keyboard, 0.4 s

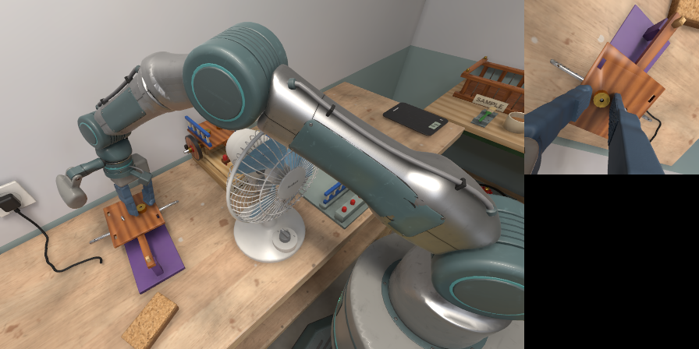R -369 547 436, -9 99 -12, -60 -15 -78, 32. Base. Camera 658, -3 70 71, 100 4 0

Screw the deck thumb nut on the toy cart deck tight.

> d11 s1 q47
